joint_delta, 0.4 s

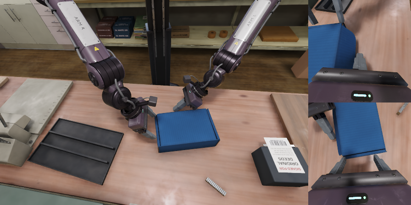R joints 83 26 -122 63 -34 26 55, 592 -123 876, 5 44 -90, 99 -12 -1, 86. L joints 72 26 -124 75 -9 17 46, 499 -6 828, 7 -69 -72, -98 10 -19, 0. Torso joints 830. Base. Camera 869 -117 1390, -60 2 -80, 12 99 -7

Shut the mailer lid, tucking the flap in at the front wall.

R487491496489506485501500 L514559533517522625480501 T499 B500500500
